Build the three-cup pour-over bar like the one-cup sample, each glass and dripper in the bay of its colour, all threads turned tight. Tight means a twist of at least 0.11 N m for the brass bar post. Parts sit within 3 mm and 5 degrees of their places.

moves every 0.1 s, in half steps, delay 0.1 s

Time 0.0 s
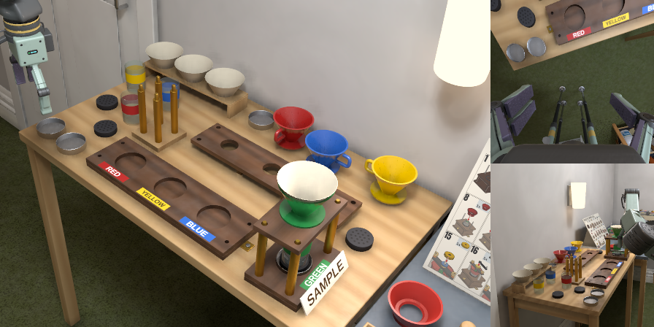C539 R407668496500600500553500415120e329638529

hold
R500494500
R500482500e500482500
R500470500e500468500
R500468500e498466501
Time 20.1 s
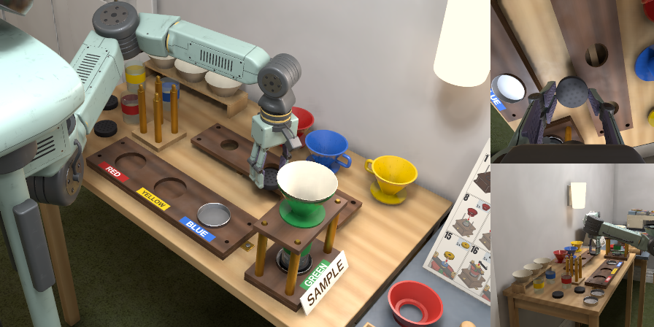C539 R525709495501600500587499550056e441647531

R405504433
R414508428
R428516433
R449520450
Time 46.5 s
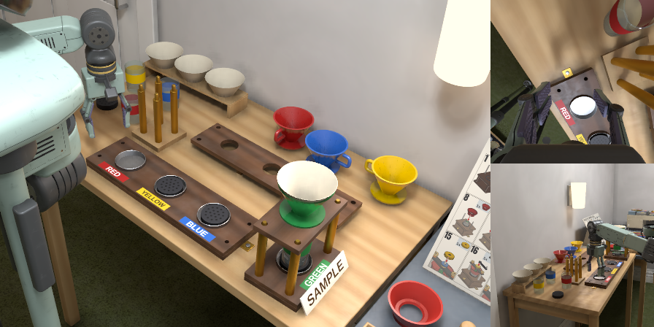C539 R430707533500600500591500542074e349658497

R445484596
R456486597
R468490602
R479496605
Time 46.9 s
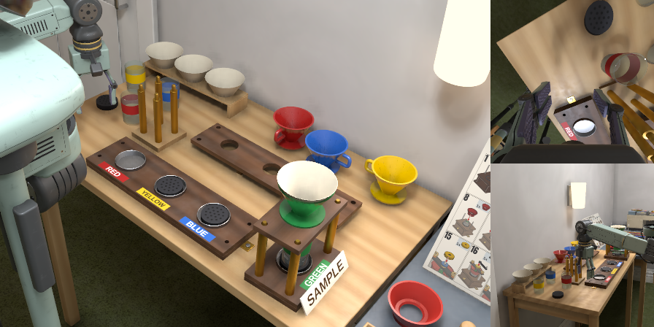C539 R420704553501600500591500542074e349658497

R487510605
R497532602
R504550592
R511558584
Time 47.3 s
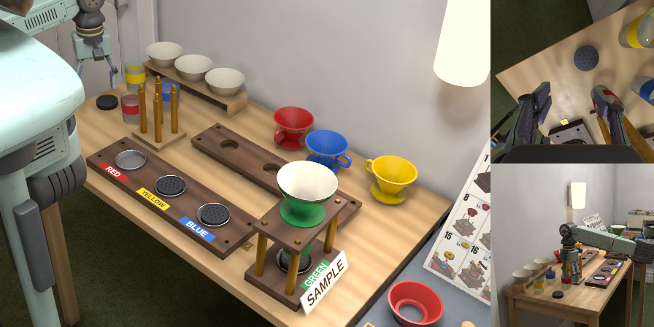C539 R418707574500600499591500542074e356660507

R512552567
R510536545
R507522525
hold
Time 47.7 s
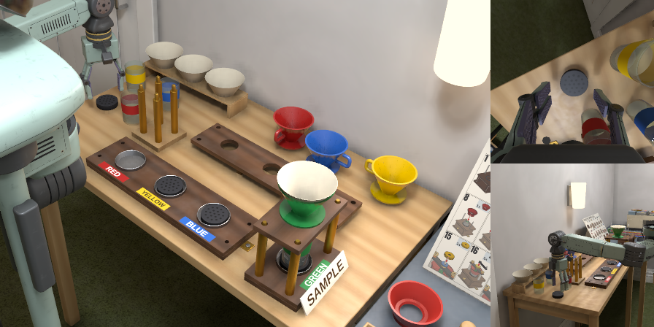C539 R419716586500600499591500542074e363665515

hold
hold
hold
R501512502
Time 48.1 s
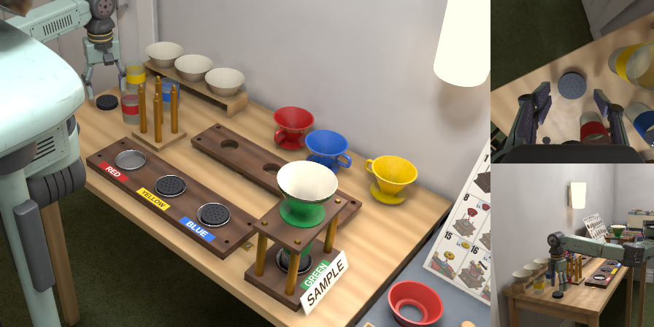C539 R419717586500600500591500542074e364665515

R499526502
R499534502
R500530500
R502518499
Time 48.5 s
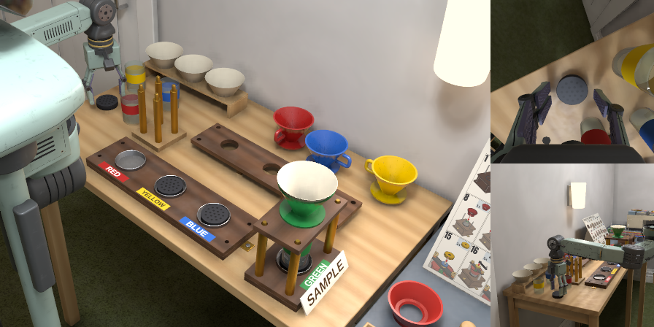C539 R419722587500600500591500542074e364667516

hold
hold
R500500500500500500479
hold
hold
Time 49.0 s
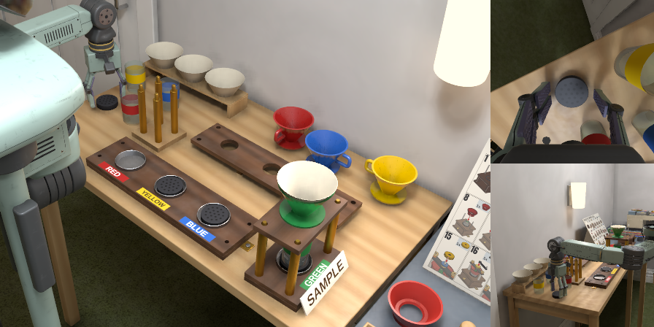C539 R419723587500600500591500542074e364668516

hold
hold
hold
hold
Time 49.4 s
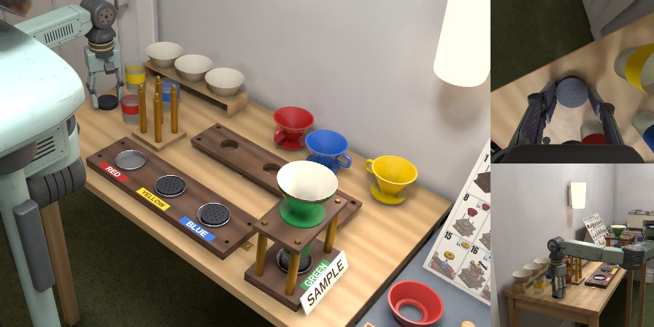C539 R419723587500600500591500542056e364668516

hold
R498486494
R496472486
R495454466
R495448443
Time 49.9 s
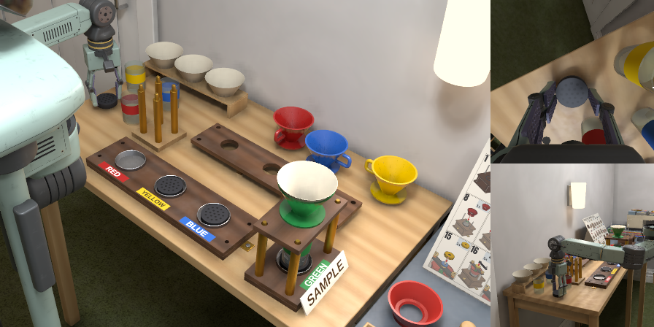C539 R419722586500600500591500542056e363667515

R494456417
R497470397
R504482387
R513486389
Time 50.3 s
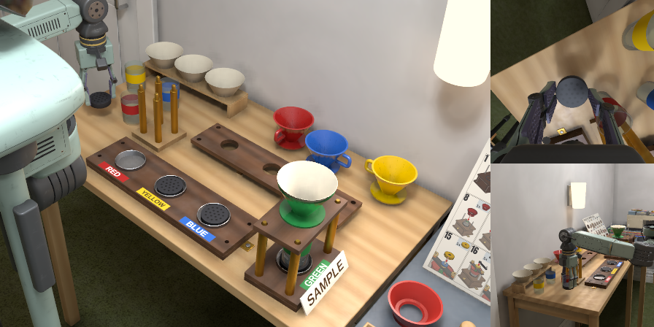C539 R418713573500600501591500542056e355662506

R524488390
R534490391
R547490398
R557490404
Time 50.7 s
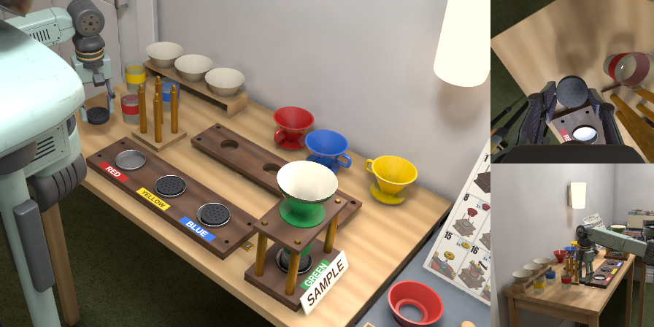C539 R421710550500600501591500542056e348660497

R566492409
R575498411
R576512423
R570524437
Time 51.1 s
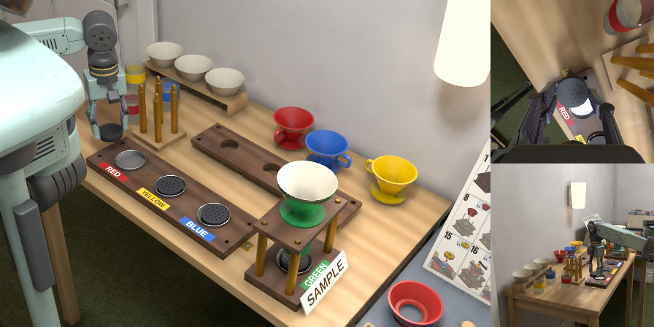C539 R435708529500600501591500542056e350657499

R550530457
R531526475
R514516490
hold
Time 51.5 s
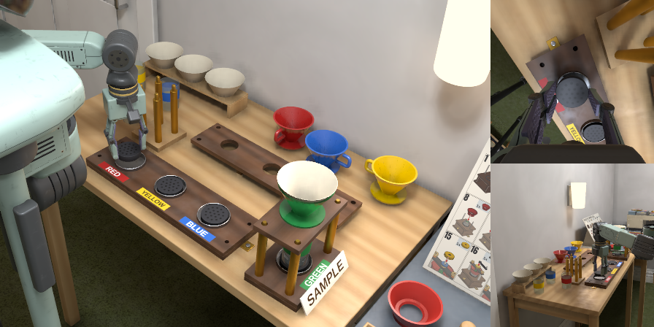C539 R446713519499600501591500542056e357655506

hold
hold
R498512501
R498524501
R500526500
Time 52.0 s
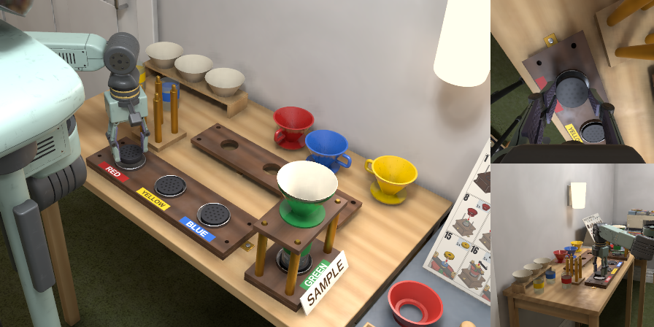C539 R446715519500600500591500542056e357656506

R500518500
R500512500
R500504500
hold
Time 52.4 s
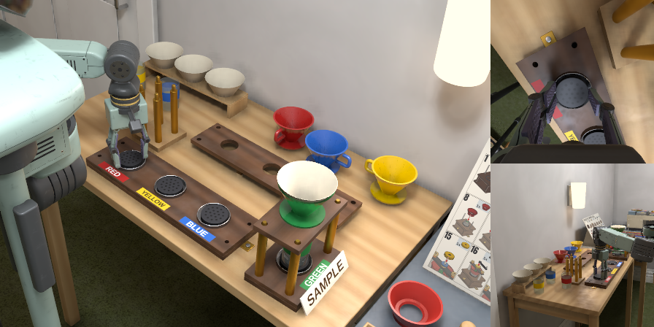C539 R446719519500600500591500542056e357658507

hold
R500502500500500500510
hold
hold
hold
